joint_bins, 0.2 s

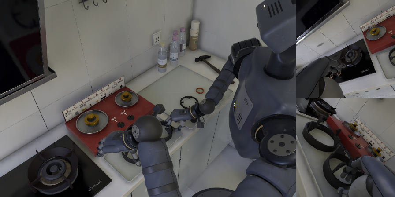R joints -20 56 -43 128 -34 -58 87, 326 -247 43, 24 -2 -97, 97 -9 24, 20, tips 15 30 124, 23 65 125, 6 65 125, -10 40 66, -21 39 59. L joints 63 46 -46 123 61 -91 38, 494 150 365, 0 0 -100, -91 41 0, 96, tips 15 12 123, 21 -106 124, 4 -106 125, -13 -107 122, -28 -104 102. Torso joints 804. Base. Camera 357 603 1026, 8 -73 -67, -100 -8 -3

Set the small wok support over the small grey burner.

128 124 127 121 124 132 130 29 128 130 128 127 124 128 128 124 128 128 128 128 128 128 128 128 128 128 128 128 128 128 255 128 128 128 128 128 128 128 128 128 128 128 128 128 128 128 128 128 128 128
